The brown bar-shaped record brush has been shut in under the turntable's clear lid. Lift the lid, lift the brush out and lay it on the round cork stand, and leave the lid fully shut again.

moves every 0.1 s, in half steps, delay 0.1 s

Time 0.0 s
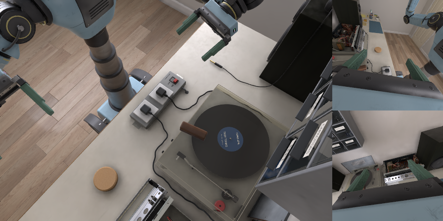C566 R431602281569537438434499425110e348640305 L514634361423535446442499582110e532656449

hold
R505502503502498500500 L502504500500498500500
R514508507503494497495 L504512499502494498500
R530516514505488497500 L508524500503486497500
R549526524509482496495 L511538502505478497500
R567536532513476493500 L515550503507472494500
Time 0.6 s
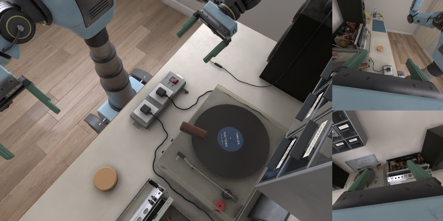C566 R436604283574538444438503421100e348641305 L515638361428537441436498577110e532657451

R579546539514470491495 L521558503508468492500
R584554542513470493500 L523562503510464491500
R586558542513470495495 L523564503509462494500
R586560542512474497500 L522564505509464494500
R583564540510476498495 L522562507509464494500
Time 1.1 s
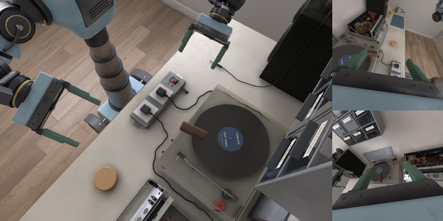C566 R458618293587538469461516409090e352644304 L520654362452546425415498553110e530663465

R581568539506480501500e549536491 L522562507509464494500
R579572539505484503495e564550493 L522562507509462494500
R574572538503488505500e572554500 L525560509509462494500
R572576535504490507496 L523562511509464496500
R569578533502494510500 L523560511509464496500
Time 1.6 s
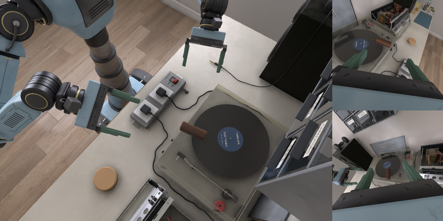C566 R479637304589542485475520405076e366654302 L526670364482555418402500521110e526668476

R567580532498498511500 L521560512509462496500
R565582532497500513500 L522560514510462498500
R562584531497504515500 L522560515510464498500
R560586527498508517500 L520558516510464498500
R557590526496510519500 L521558518512462499500
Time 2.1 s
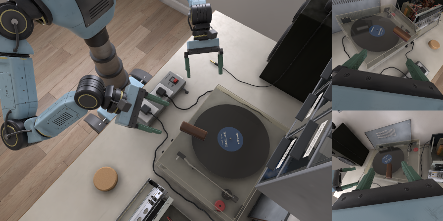C566 R497660313584553485473516405076e385667306 L532686367511562422401501487110e519675481

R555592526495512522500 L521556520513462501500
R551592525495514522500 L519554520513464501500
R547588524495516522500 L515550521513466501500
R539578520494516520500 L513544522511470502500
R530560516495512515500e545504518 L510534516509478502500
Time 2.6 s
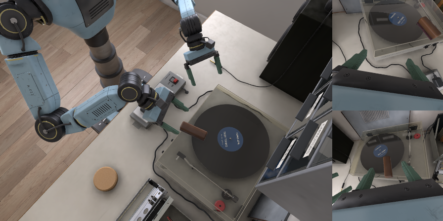C566 R511684319569567472459505409076e404676316 L537700372534570437410503456110e511683479

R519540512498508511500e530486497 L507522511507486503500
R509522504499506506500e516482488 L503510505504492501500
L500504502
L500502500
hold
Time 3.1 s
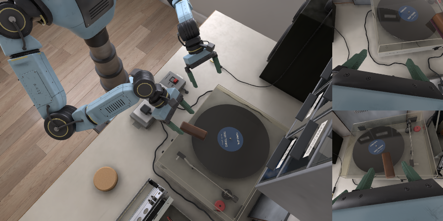C566 R514692321563571467453500412076e412674317 L538705375539573443415504448110e509685477

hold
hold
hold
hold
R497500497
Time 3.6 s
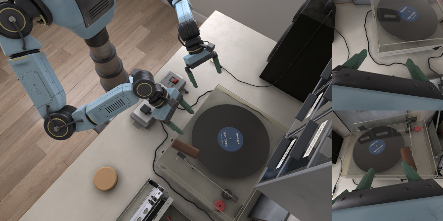C566 R514692321563571467454500411076e412674317 L538705374539573443415504448110e509685477

R495502489
R493502479
R489504470500498500500
R485506460
R481506455500498498500
